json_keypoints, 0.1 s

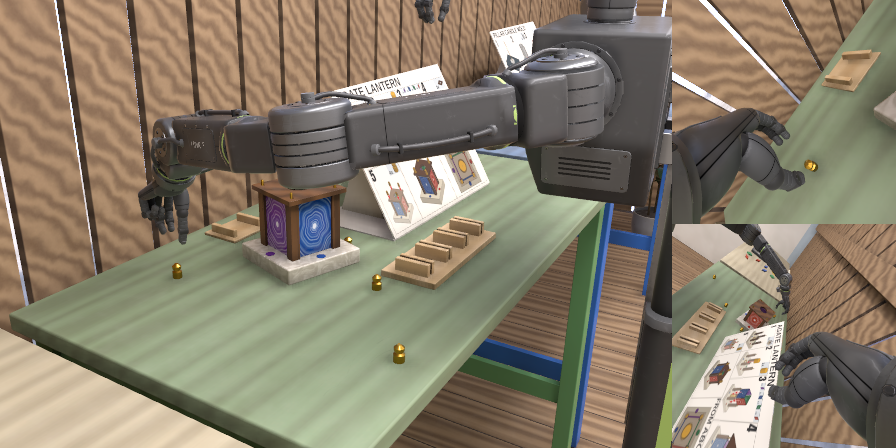R 423 -319 383, 0 0 -100, 45 89 0, 21, tips 12 23 104, 20 56 105, 6 56 105, -8 33 55, -18 33 50. L 652 263 82, -1 0 -100, -90 43 0, 46, tips 13 -10 105, 20 -69 106, 5 -68 105, -8 -34 55, -18 -33 50. Base. Camera -65 1072 502, 43 -83 -36, -89 -46 -1
{"right": {"points": [423.1, -318.4, 503.0, 413.9, -336.6, 383.0, 432.3, -300.4, 383.0], "thumb": [12.4, 22.6, 104.4], "index": [20.1, 55.7, 105.5], "middle": [5.8, 56.1, 105.2], "ring": [-8.0, 33.3, 55.2], "little": [-18.1, 32.9, 50.4]}, "left": {"points": [652.7, 262.8, 202.5, 622.2, 276.9, 82.6, 681.9, 248.5, 82.3], "thumb": [12.6, -9.9, 104.6], "index": [20.2, -69.0, 105.6], "middle": [5.3, -68.4, 105.2], "ring": [-8.3, -33.8, 55.1], "little": [-18.3, -32.6, 49.6]}, "base": [0.0, 0.0, 0.000]}

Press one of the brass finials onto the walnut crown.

{"right": {"points": [422.7, -318.7, 503.0, 413.5, -337.1, 383.0, 432.0, -300.7, 383.0], "thumb": [12.2, 22.5, 104.4], "ring": [-8.1, 33.3, 55.3], "little": [-17.9, 32.8, 50.9]}, "left": {"points": [652.5, 263.3, 177.4, 622.4, 277.9, 57.4, 682.6, 249.4, 57.4], "thumb": [12.7, -9.5, 104.6], "index": [20.2, -68.7, 105.6], "ring": [-8.3, -34.0, 54.5], "little": [-18.0, -32.8, 49.3]}, "base": [0.1, -0.1, 0.000]}
